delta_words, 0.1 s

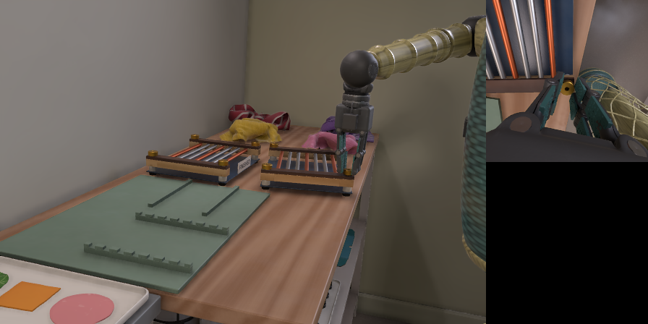R 274 287 1160, 0 100 0, 91 0 -43, 22. Base. Camera 366, 1 24 97, 100 -5 0

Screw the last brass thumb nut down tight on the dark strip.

R away 1 cw 12 open 15 B500500500
